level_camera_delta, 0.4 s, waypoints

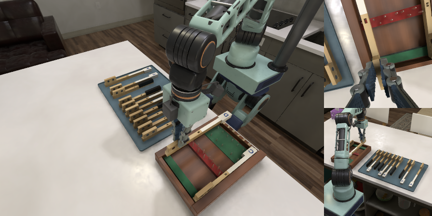R 50 419 278, 0 100 0, 56 0 -83, 11. Base. Camera 562, 0 72 69, 100 1 0

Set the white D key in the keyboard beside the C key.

R558511415499500500489 B500500500
